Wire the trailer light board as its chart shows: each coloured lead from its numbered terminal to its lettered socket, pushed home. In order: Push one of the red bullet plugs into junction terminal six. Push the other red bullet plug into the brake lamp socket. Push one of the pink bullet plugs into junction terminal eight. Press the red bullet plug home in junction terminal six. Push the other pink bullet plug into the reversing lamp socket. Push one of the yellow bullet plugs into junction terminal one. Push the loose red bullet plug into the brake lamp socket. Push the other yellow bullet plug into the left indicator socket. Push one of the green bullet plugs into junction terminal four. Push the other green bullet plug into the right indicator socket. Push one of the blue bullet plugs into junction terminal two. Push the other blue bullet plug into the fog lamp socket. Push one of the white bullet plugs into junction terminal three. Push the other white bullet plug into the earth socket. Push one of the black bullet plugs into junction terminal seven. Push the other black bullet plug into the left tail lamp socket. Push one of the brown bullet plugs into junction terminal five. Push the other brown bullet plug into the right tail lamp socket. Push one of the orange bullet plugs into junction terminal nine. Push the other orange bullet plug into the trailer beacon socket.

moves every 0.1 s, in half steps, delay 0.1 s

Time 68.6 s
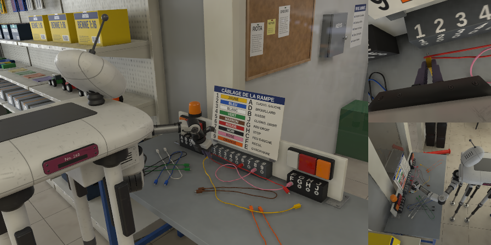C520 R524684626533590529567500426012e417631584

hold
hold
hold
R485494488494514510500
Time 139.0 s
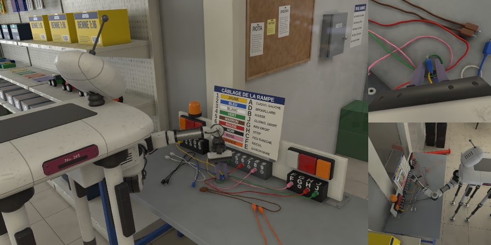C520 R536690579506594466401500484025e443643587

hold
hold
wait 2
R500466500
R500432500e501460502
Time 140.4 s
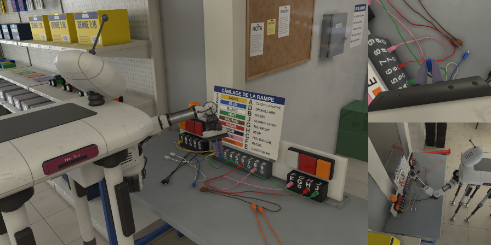C520 R533662584518594470414500449012e436628587

R484500544500422500500e444484492
R484500544500422500500e448480491
R483500542500422500500e454476490
R483500542500422500500e461474489
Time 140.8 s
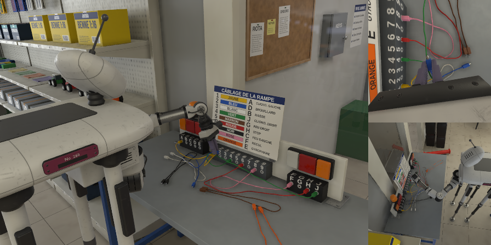C520 R530662593531594484454500411012e425625586

R483500542502422499500e470470489
R484500544502422499500e476466488
R483500542502422499500e483464488
R484502544500422500500e493464490
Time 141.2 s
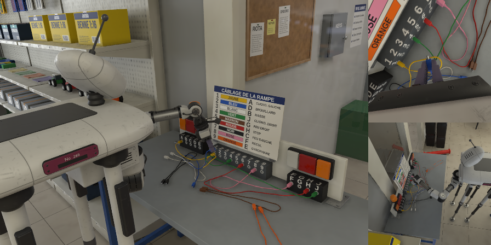C520 R527662602535594502507500400012e418619583

R490512546500422500500e508464494
R495526547501428502500e517476498
R506548542503450501500e525498505
R515566535500472500500e530520511
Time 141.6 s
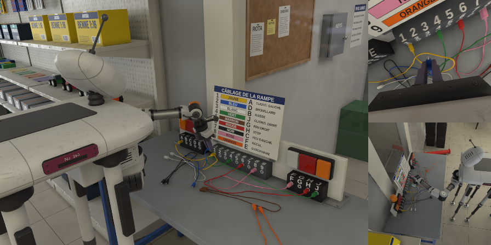C520 R525666612528594522561500421012e420613582

R520572526500488500500e527530513
R520566521e524534512
R519558515e521532510
R515548512e517526507
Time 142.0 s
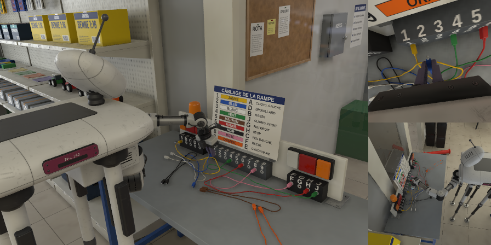C520 R528678617526594524567500426012e424617584

R510530506
hold
hold
hold
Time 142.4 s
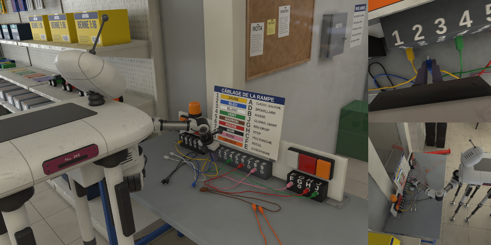C520 R530685619526594524567500426012e427621585

hold
R500498504491500509500
R500498504483502520500
R502496504479502524500
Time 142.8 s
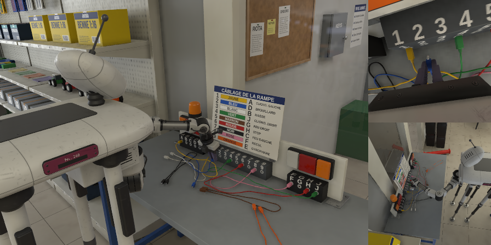C520 R530684619523595520567500426012e431621586

R504496503480500523500
R501496502488500515500
R500500500495500507500
hold
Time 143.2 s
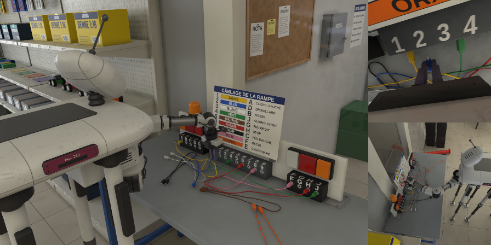C520 R531684620510599509567500426012e439621586

hold
hold
R509500509
R517502516
R519502515
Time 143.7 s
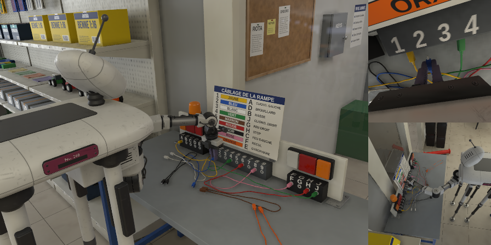C520 R531684620510599509567500426012e440621586

R515502512e520496499
R512500510
R509498509
R509500509
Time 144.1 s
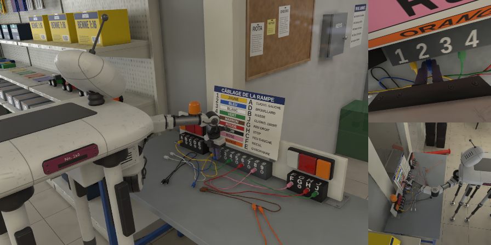C520 R535684623510599509567500426012e444621586

R509500509
hold
hold
R505500504
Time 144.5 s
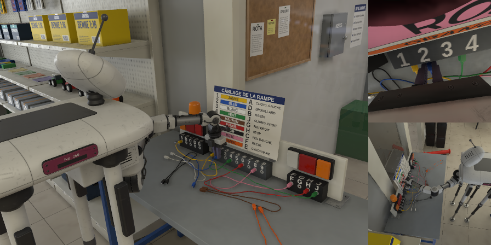C520 R535684624509599508567500426012e446622586

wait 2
R508500507
R511500508
R513500512
R514500513
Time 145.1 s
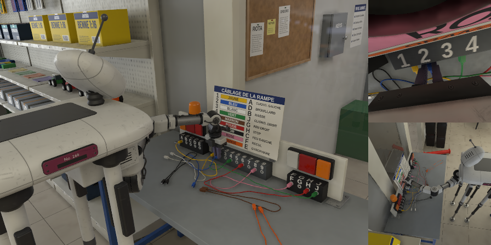C520 R536684624508599508567500426012e447622586

R512500510
hold
hold
R504500503
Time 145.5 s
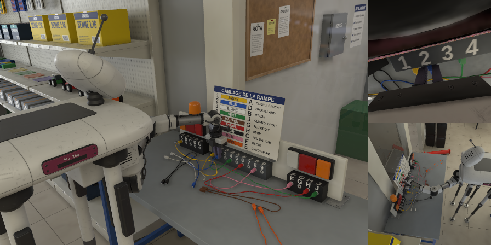C520 R536684625508599507567500426012e448623586

R500500500
R499500498
hold
hold
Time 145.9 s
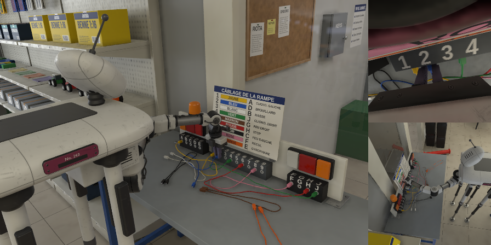C520 R536684625510599509567500426012e447622586

R499498498500500500512
hold
hold
hold
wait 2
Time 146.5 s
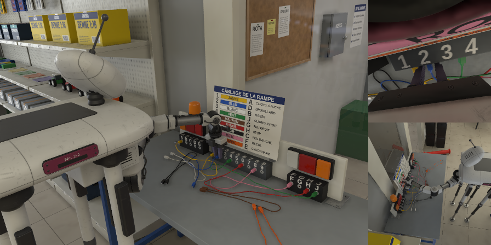C520 R536684625510599509567500426024e446622586

R497496499
R488468490
R477436480e470462495
R466410473e461444490
R462404465500506500500e453444488
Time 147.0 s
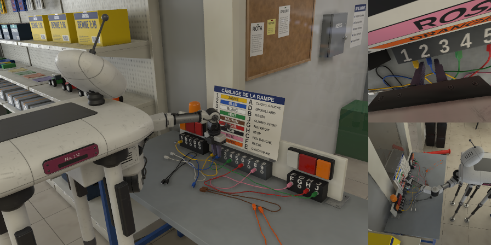C520 R534678623510599509567500426024e443619586

R461420459501530497500e443462489
R460446453502556495503e433484492
R463474449501576493500e430508495
R467490449500588491500e435528500
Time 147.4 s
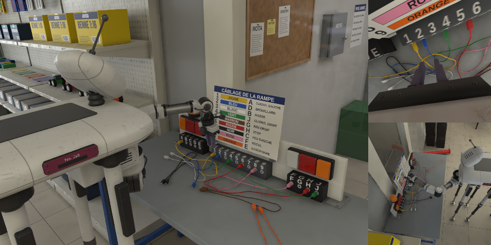C520 R525661613514599508546500411024e428611583

R470502450499596489500e442538500
R467506449499598489500e446546500
R467508447496600488500e458552501
R466510446495602489500e470556502
